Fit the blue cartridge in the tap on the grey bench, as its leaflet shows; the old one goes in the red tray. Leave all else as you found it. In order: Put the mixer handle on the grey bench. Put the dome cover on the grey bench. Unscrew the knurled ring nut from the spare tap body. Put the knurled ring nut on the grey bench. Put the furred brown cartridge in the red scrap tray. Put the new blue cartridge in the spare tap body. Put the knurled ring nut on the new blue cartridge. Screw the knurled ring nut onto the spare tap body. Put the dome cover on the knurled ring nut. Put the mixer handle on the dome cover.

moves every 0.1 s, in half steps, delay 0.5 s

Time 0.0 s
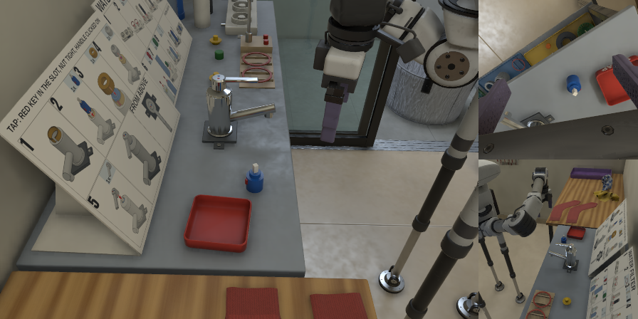C541 R540594381500600500464500407110e536556471

hold
R489500516500498500500
R474500541500492500500
R457500570500488500500
R446502590500486500500e537522578
R440502599500484500500e550514584
R437500603500482500500e561500579
R437500603500482500500e559502569
R437500603502482500500e561494561
R437502603502482500500e556496551
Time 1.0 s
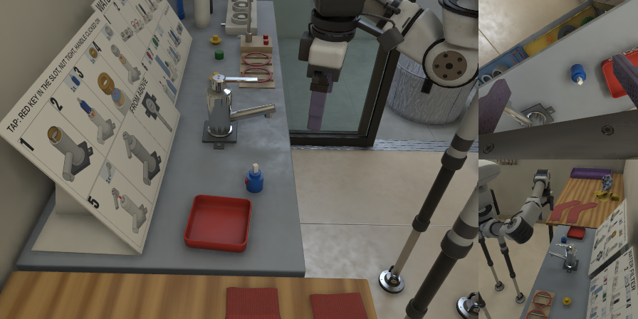C541 R535594389500600500469500405110e537560477

R435500603502482502500e548500542
R442500592500484502500e545494534
R452502578500488500500e533496523
R468500551502492500500e517498513
R485500523
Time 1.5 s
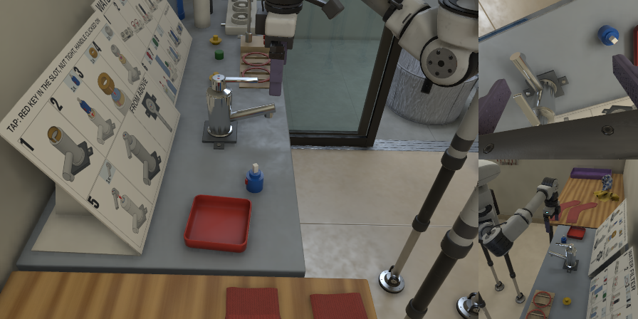C541 R519595415501600499484499401110e552561497

hold
hold
R498502498500500502460
R484512497500500500460
R470522497500498500460
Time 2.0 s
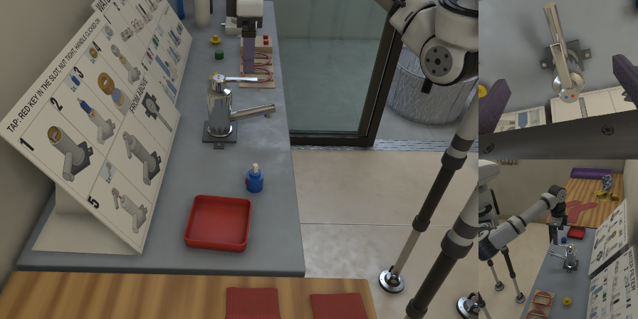C541 R505595437500600500497500400110e561561505

R454534498
R444540498500500502460
R442542497500500500466
R448540496
R468536497
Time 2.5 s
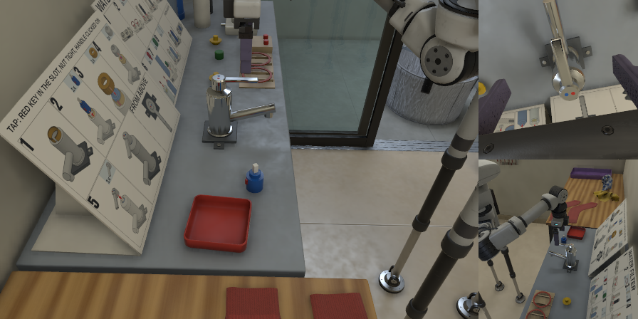C541 R503596437500600500497500400110e561561504

R488532499
R498528502
R500524500
R500514498
hold
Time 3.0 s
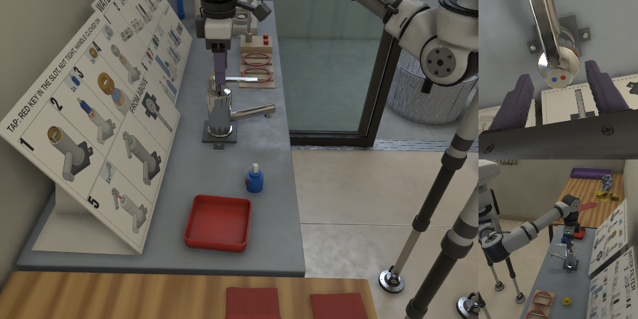C541 R490606436501600500497500400056e553566500

hold
R500500500500500502461
hold
hold
hold
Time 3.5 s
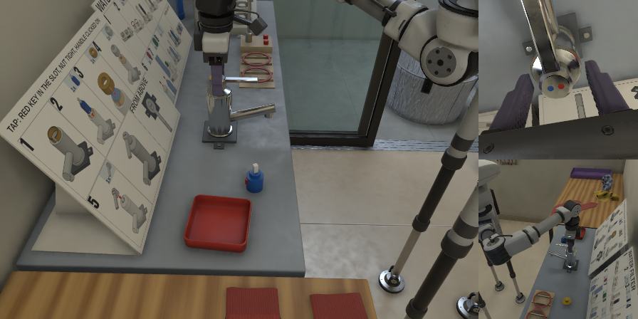C541 R489612436500600500498500400056e552570501

R500500500
hold
hold
hold
R500482498
R500464498
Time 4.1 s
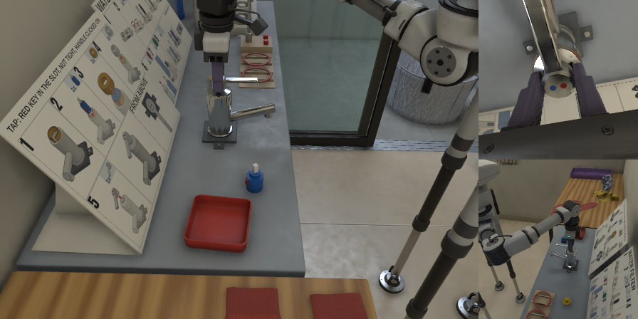C541 R489612437499600500497500400031e552570501

R500448498
R504450504
R513476531500500504500
R523510559500500508500
R531544575500500510500
R533564578499500512500
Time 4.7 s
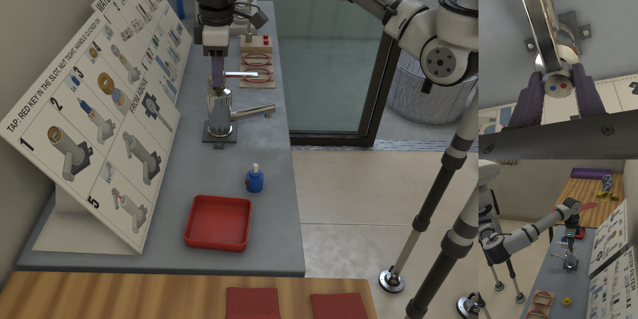C541 R489609436499600500498500400031e552568500

R533576576499500512500
R531580573501500512500
R527584567501500512500
R525586559501500512500
R520582547499500512500
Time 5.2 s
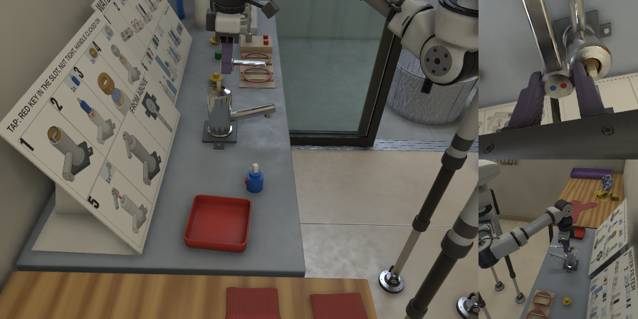C541 R494608448493600500498500400031e561568507

R513574533500500510500
R505554516
R502536504
R500524500
R500522500
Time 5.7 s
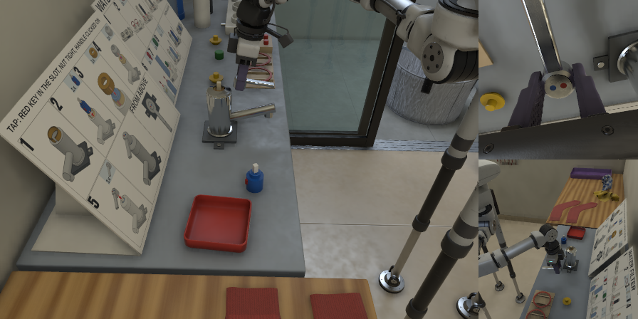C541 R501630466482598501498500400031e581583520

hold
R500504498
hold
R500500500
R500500500500500500518
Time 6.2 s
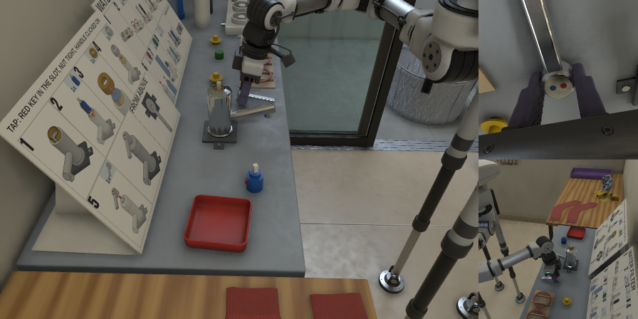C541 R502641469479598500498500400031e588591523

hold
hold
hold
R500498500
R500488500
R500474500
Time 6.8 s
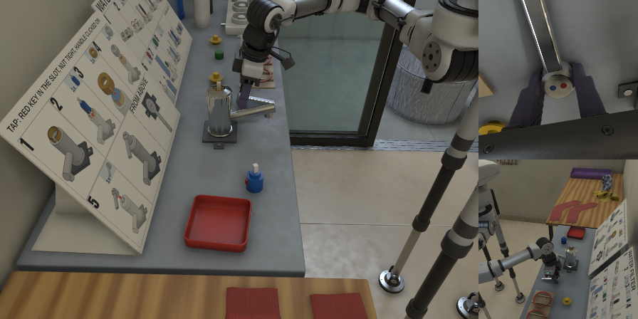C541 R502643469479598500498500400031e588591523

R500460500
R500448500500500500531
R500426496500500496500
R497406488500500492500
R491396474501500488500
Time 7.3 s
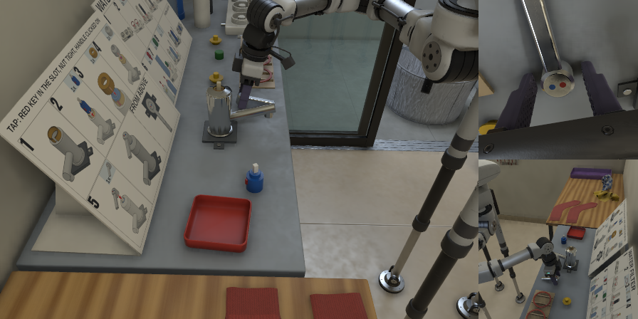C541 R502642469479598500498500400049e588591523

R484400455501500486500
R473414437501500486500
R466432420499500488500
R460458406499500488500
R458484402499500488500
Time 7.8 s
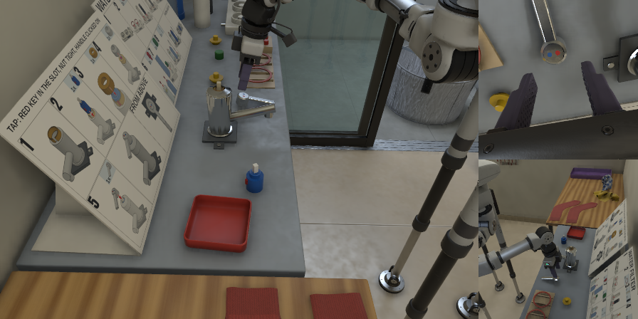C541 R502625467482598500498500400049e585582522

R464520414501500488500
R475548437500500490500
R485556467
R495548488
R500540498
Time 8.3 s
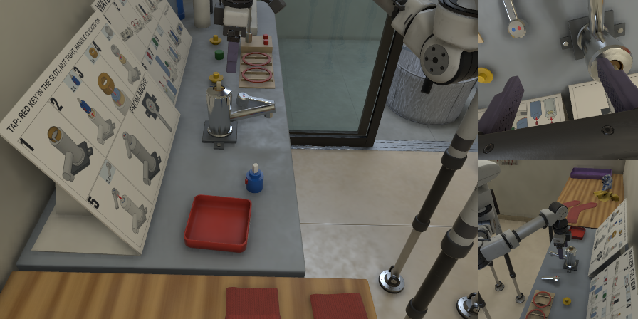C541 R495605450493600500498500400080e565567510

R500536500
R500524502
hold
R500500500
R500500500500500500463
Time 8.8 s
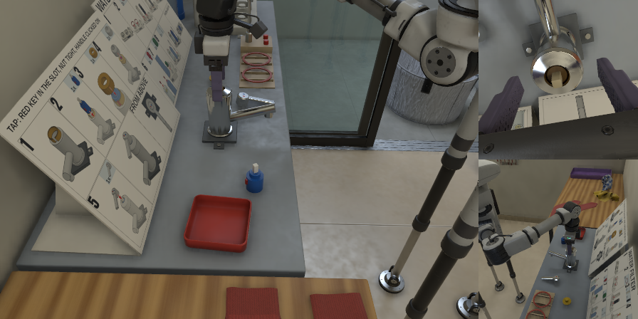C541 R489614436500600500498500400080e552570501

R500500500
hold
hold
hold
hold
hold
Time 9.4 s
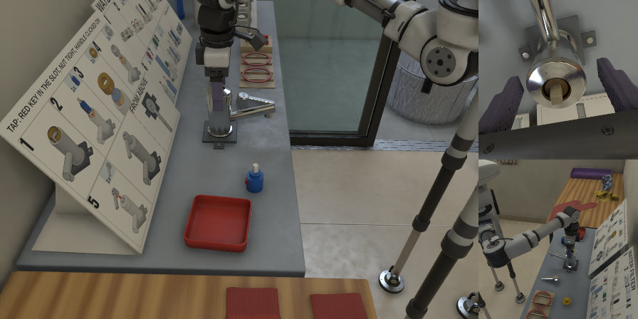C541 R489620436500600500498500400080e552572502

hold
R500480498
R500460498
R500446498
R500444498
R500442500
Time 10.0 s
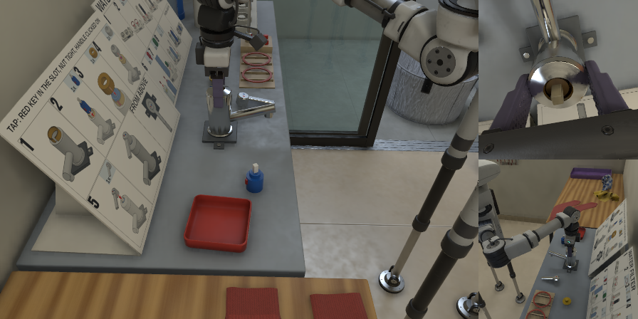C541 R489620437500600500498500400056e553572502

R500448506
R490468534
R481494563
R474528583
R474554587
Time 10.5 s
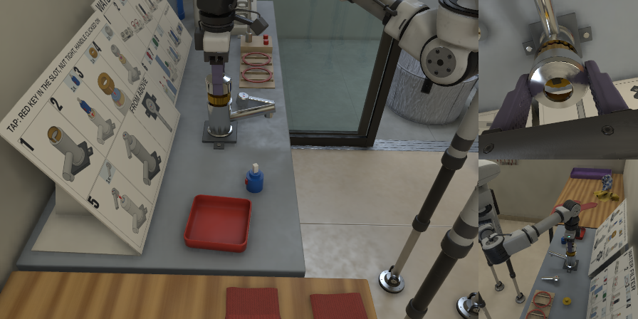C541 R489610436499600500498500400056e553568501

R474574581
R477582573
R481592561
R486596549
R490592534
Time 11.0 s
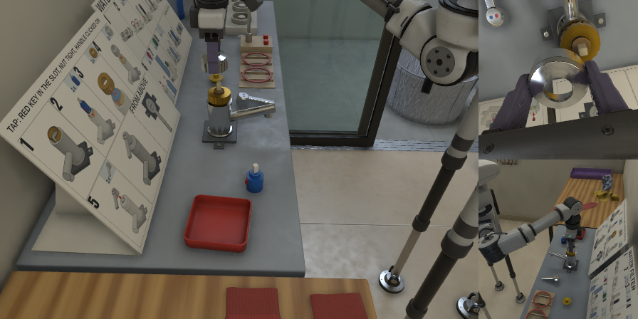C541 R486605447500600500498500400056e556567503

R495580518
R498558506
R500536502
R500524500
R500522500
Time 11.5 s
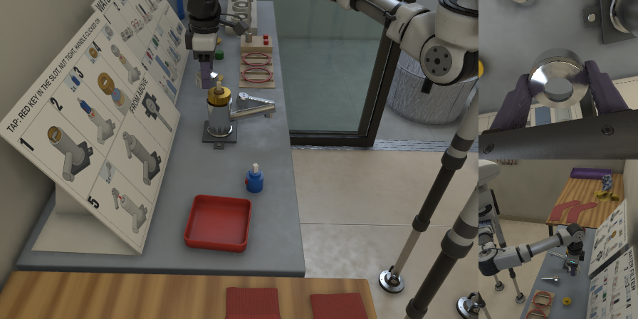C541 R481627465500600500498500400056e560579509

R500514498
hold
R500500500
hold
R500500500498500500518
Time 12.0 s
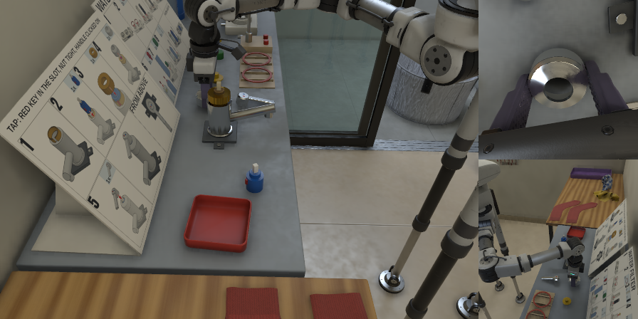C541 R480641467500600501498501400056e561586510

hold
hold
hold
hold
hold
R500498500
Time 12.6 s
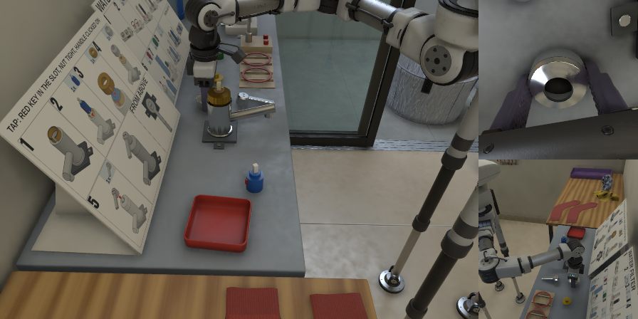C541 R480643467500600500498500400056e561587510

R500486500
R500470500
R500454500
R500448500500506500500
R500450500500544500500
R500456500500584500500
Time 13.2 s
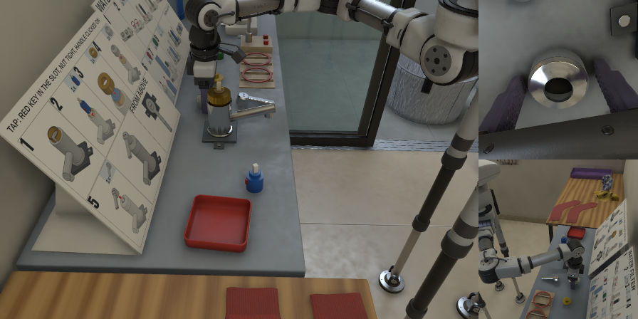C541 R480643467500600500498500400074e561587511

R500458498500608498500
R502458494500616498500
R502456490500618498500
R505458488500616500500
R505458486500616500500
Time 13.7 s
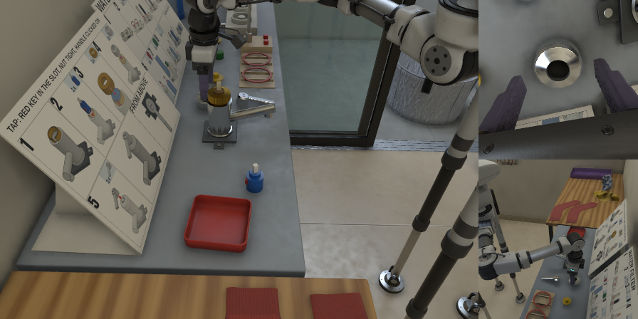C541 R480632467500600500487500401074e561581510

R505460484500618500500
R505462478500618498500
R507464476500616498500
R509466472500616500500
R509470470500618500500
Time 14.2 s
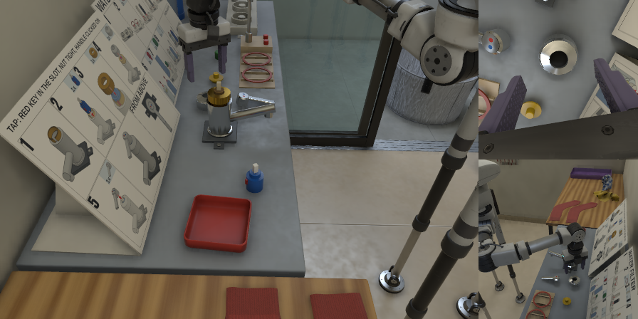C541 R480621465500600500409500458074e561572508

R512474466500618500500e495484488
R512478462500616498500e492492490
R512484460500616498500e488502491
R512488460500618500500e490492490
R512494458500618500500e488504493
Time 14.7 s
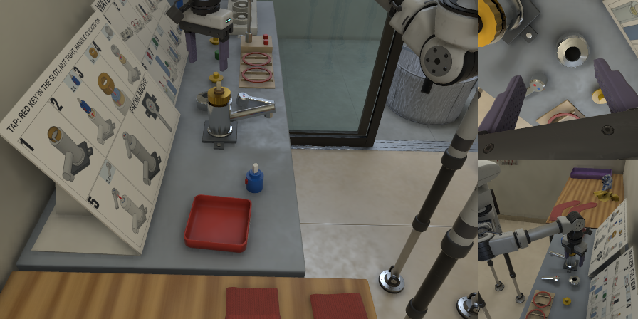C541 R482611460500600500418500557074e561561505

R512498458500618500500e488496489
R512506458500616500500e484508491
R512512458500616500500e488502491
R512520462500618498500e484516495
R509526468500618498500e488506493
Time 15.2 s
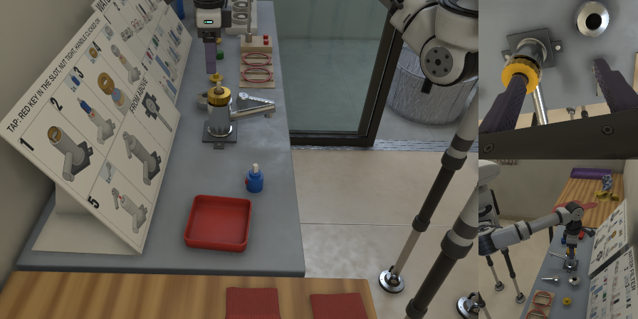C541 R485606450500600500508500600074e560557502

R507532478500610500500e494498494
R505534486500596500500
R502532494500560500500
R500530498500524500500
R500528498
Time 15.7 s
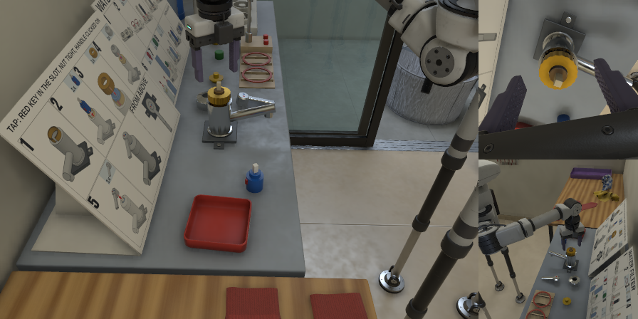C541 R488607441500600500585500553074e557558500

R500524500500500500463
R500514500
R500506500
hold
hold
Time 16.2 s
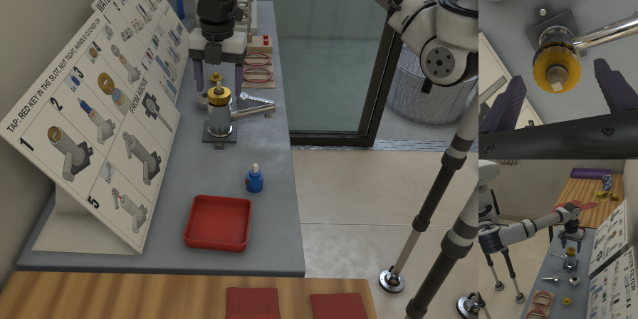C541 R489615436500600500598500479074e556558499

hold
hold
hold
hold
hold
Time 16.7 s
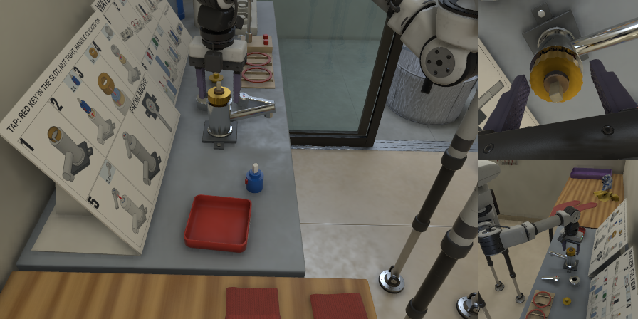C541 R489620436500600500598500479059e556559499

R502498500500454500500
R502498500500410500500
R502498500500388500500
R502498500500386500500
R500498500500386500500
R500498500500386500500e492532506
R498498500500388500500
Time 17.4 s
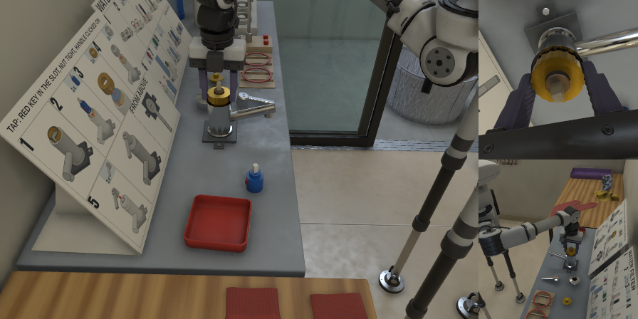C541 R489620436500600500600500499050e555560500

R498498500500388500500
R498498500500386500500
R496498498500386500500
R496498498500386500500
R496498498498386502500
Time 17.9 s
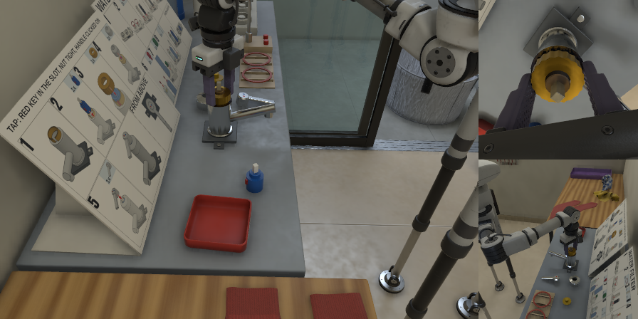C541 R490620437500600500555500584050e554568501

R496498496498386502500
R496498496498386500500e498498498
R498498494498386500500
R498498494498386500500
R498498494498386500500
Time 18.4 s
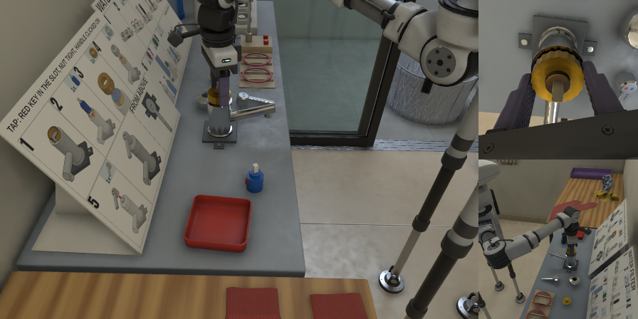C541 R490620437501600501459500591050e552574502

R500498492498386500500e502486498
R500498492498386500500e504480498
R500498492498386500500
R502498494498386500500
R502498494498386500500e498504500
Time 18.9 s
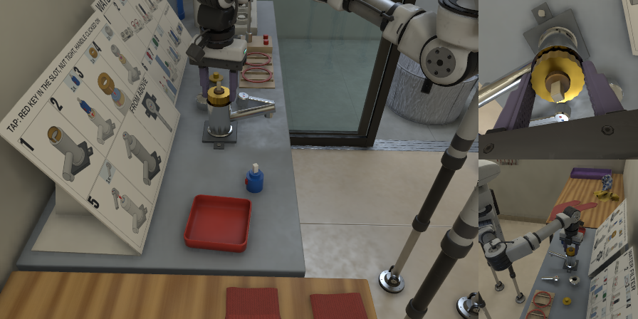C541 R489620437500600501401500514050e552576502

R504498494498386500500e502492500
R504498494498392500500
R504498494498430498500
R504498496498472498500
hold
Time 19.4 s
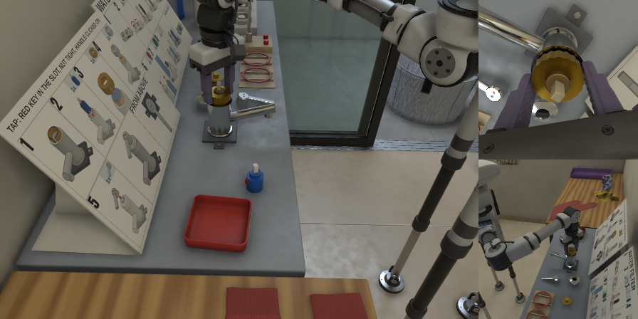C541 R489619437499600501435500424050e552576502

R504498496
R504498496500500500510
hold
hold
hold
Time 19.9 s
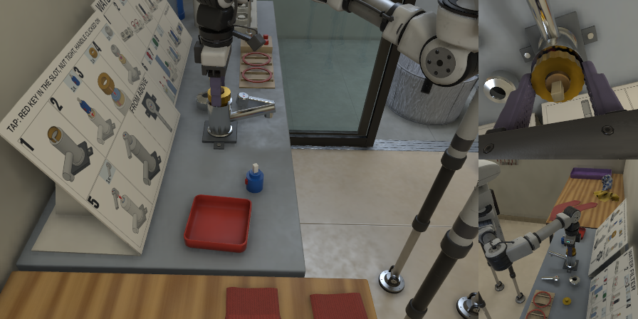C541 R489619437500600500491500400050e551576502

hold
hold
R500500500500508498500
R500500500500544500500
R500500500500582500500
R500500500500604500500
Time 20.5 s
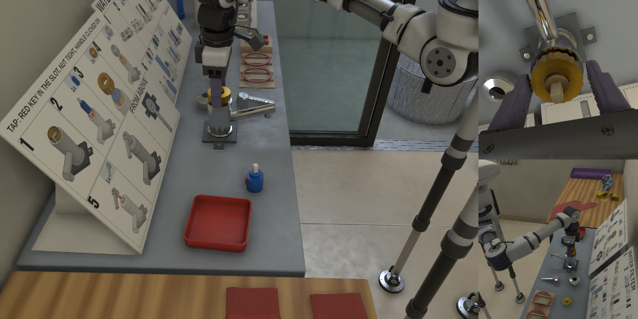C541 R489619436499600500491500400060e552576502

R500500500498610500500
R500500500500610500500
R500500500500610500500
R502500500500608500500
R500500500500608500500
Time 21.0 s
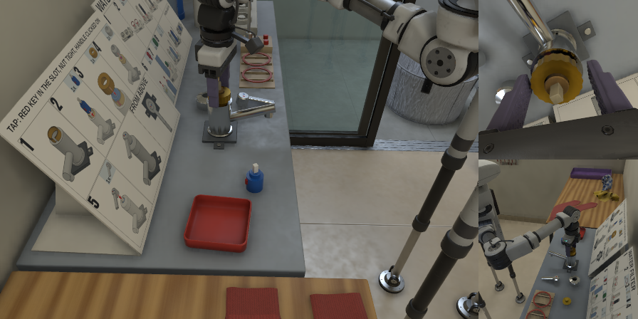C541 R489619436500600500463500407060e552574502

R500500500500610500500
R500500500500610500500
R500500500500610500500
R500500500500608500500e504486498
R500500500500608500500e500500500
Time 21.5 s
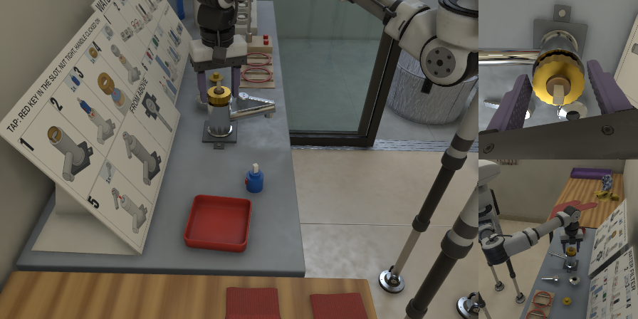C541 R489619436500600501405500469060e553568501

R500500500500608500500
R500500500500610500500e500506502
R500498500500610500500e500506502
R500502500500610500500
R500500500500610500500e500500500
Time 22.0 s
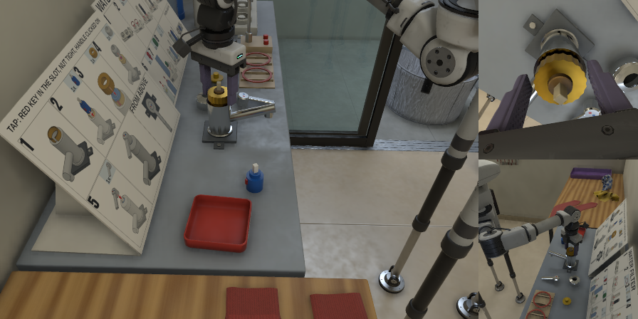C541 R489619436500600501421500561060e555562500

R502498500500608500500e500504502
R500500500500608500500e500500500
R500500500500610500500e498504500
R500500498500610500500
R500502500500608498500e500494498
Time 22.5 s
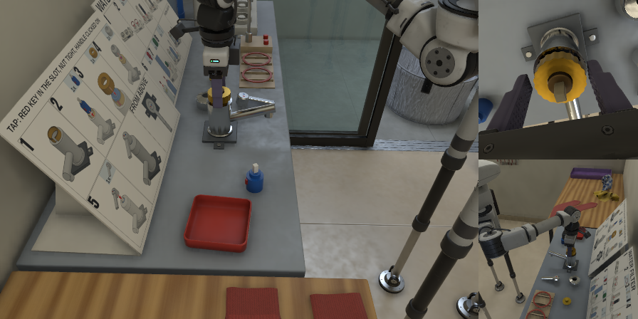C541 R489619436500600500515500599060e555561500

R500500500500602498500e498506502
R500500500500566500500
R500500500500526500500
hold
R500500500500500500477
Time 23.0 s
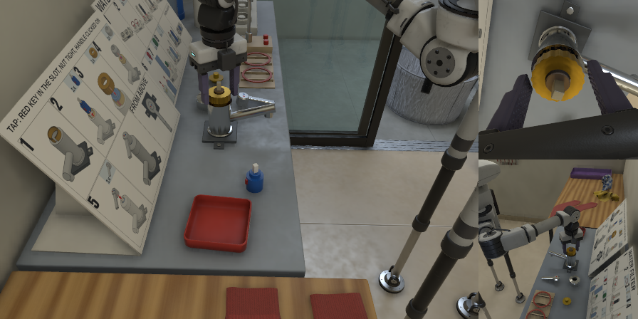C541 R489619436500600500585500552060e555562500

hold
hold
hold
hold
hold
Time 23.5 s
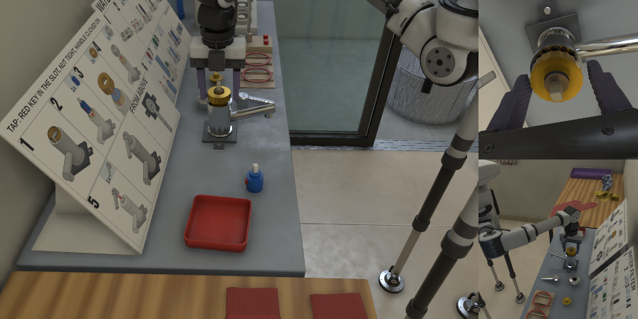C541 R489619436500600500600500496060e555562500

R502500500500492500500
R502498500500456500500
R502498500500414500500e492530506
R500498500500390500500
R500498500500386500500
R500498500500388500500
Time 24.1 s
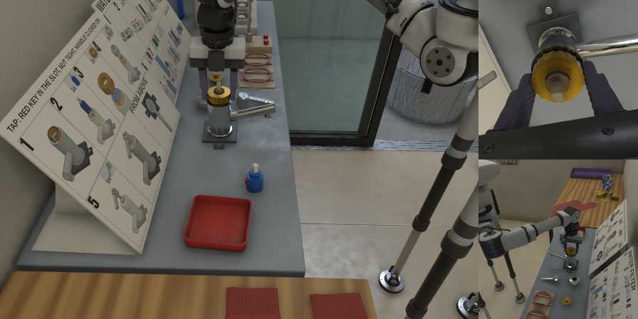C541 R489619436500600500600500496050e555562500

R498498500500388500500
R498498500500386500500
R498498500500386500500
R498498498500386500500
R498498498500386502500
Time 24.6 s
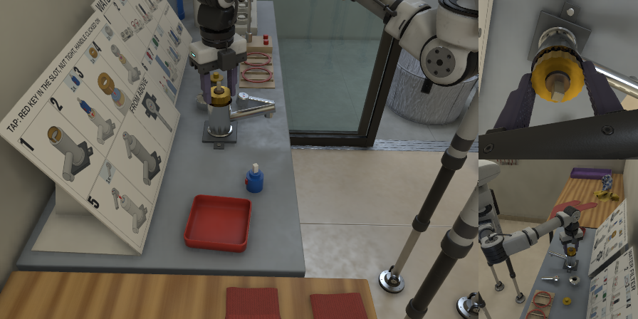C541 R489619436500600500579500562050e553568501

R498498496498386502500e498508500
R498498496498386500500e500494498
R498498496498386500500
R498498496498386500500
R498498494498386500500e496512500
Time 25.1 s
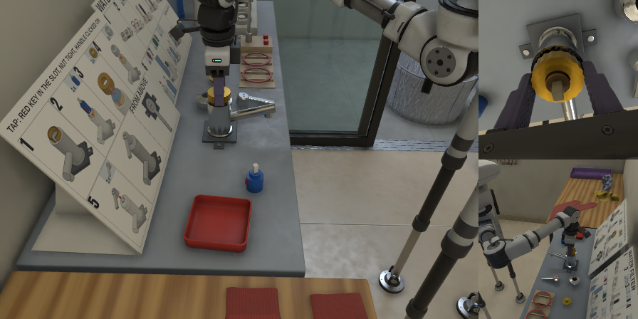C541 R490619437501600501490500600050e552574502

R498498494498386500500e500490498
R500498494498386500500
R500498494498386500500
R500498494498386500500e496508498
R502498494498386500500e502486498
